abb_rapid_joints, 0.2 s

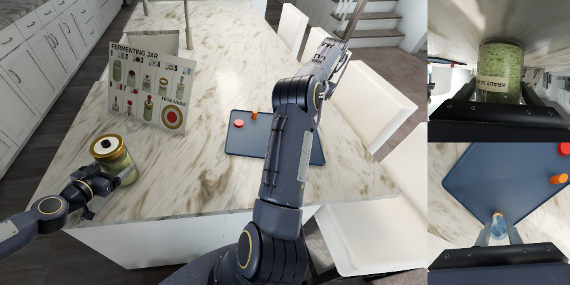R joints 36 42 -53 40 27 89 11, 356 -706 116, -1 0 -100, 99 17 -1, 35. L joints 37 54 56 116 -3 -12 -68, 534 1 81, 58 -74 -34, 79 61 0, 94. Torso joints 521. Base. Head -34 48. Camera 38 -45 618, 55 -37 -75, -56 -83 0
T_ROB_R: MoveAbsJ [35.7,42.5,-53.1,39.7,26.8,89.1,10.8], vmax, fine, tool0;
T_ROB_R: g_MoveTo 35.0;
T_ROB_L: MoveAbsJ [36.9,54.5,56.0,116.0,-3.3,-12.0,-68.1], vmax, fine, tool0;
T_ROB_L: g_MoveTo 93.5;
Set_torso [520.7];
Set_base [0.0,0.0,0.0];
Set_head [-33.9,48.1];

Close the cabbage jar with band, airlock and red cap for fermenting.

T_ROB_R: MoveAbsJ [25.3,36.7,-55.7,48.2,22.2,88.2,13.8], vmax, fine, tool0;
T_ROB_R: g_MoveTo 26.7;
T_ROB_L: MoveAbsJ [36.7,54.5,56.0,115.8,-3.2,-11.9,-68.1], vmax, fine, tool0;
T_ROB_L: g_MoveTo 85.0;
Set_head [-33.8,48.1];
